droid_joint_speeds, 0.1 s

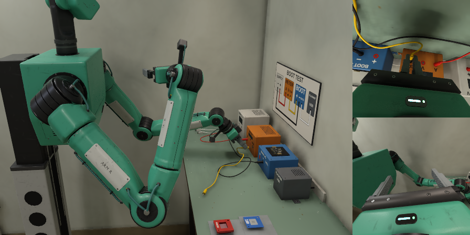R joints 41 21 -6 127 -60 82 -20, 385 -90 1319, -31 95 -7, 95 31 -1, 110. L joints 31 12 -20 80 8 -66 17, 778 219 873, 67 -1 -74, 2 100 1, 9. Torso joints 709. Base. Camera 363 -1129 1530, 6 94 -34, 100 -7 -2

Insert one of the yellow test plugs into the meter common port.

[0.00, 0.00, 0.00, 0.00, 0.00, 0.00, 0.00, 0.00, 0.05, -0.02, 0.00, -0.08, 0.00, 0.03, -0.01, 1.00, 0.000, 0.000, 0.000, 0.00]
